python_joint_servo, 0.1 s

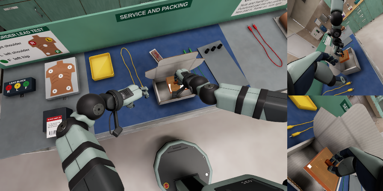R joints 129 -16 37 82 38 -9 10, 581 37 126, 0 -2 -100, 100 0 0, 7, tips 12 29 104, 20 49 105, 5 49 105, -8 36 47. L joints 151 19 -26 89 -69 -42 -40, 489 255 276, 1 -19 -98, -41 89 -18, 47, tips 13 -9 105, 20 -69 106, 5 -70 105, -8 -34 56. Torso joints 742. Base. Camera 350 261 779, 29 -5 -95, -24 -97 -2
right.servo_j([2.257, -0.275, 0.642, 1.426, 0.657, -0.158, 0.174])
right.gripper.move(0.007)
right.move_thumb(0.012, 0.029, 0.104)
right.move_index(0.020, 0.049, 0.105)
right.move_middle(0.005, 0.049, 0.105)
right.move_ring(-0.008, 0.036, 0.047)
left.servo_j([2.629, 0.328, -0.458, 1.548, -1.212, -0.732, -0.697])
left.gripper.move(0.047)
left.move_thumb(0.013, -0.009, 0.105)
left.move_index(0.020, -0.069, 0.106)
left.move_middle(0.005, -0.070, 0.105)
left.move_ring(-0.008, -0.034, 0.056)
torso.move(0.742)
base.move(0.000, 0.000, 0.000)

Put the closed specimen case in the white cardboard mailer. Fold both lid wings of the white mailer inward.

right.servo_j([2.252, -0.277, 0.654, 1.417, 0.669, -0.156, 0.169])
right.gripper.move(0.000)
right.move_thumb(0.013, 0.042, 0.100)
right.move_index(0.019, 0.043, 0.103)
right.move_middle(0.005, 0.042, 0.102)
right.move_ring(-0.008, 0.036, 0.046)
left.servo_j([2.551, 0.406, -0.290, 1.427, -1.220, -0.835, -0.904])
left.gripper.move(0.048)
left.move_thumb(0.013, -0.008, 0.105)
torso.move(0.741)
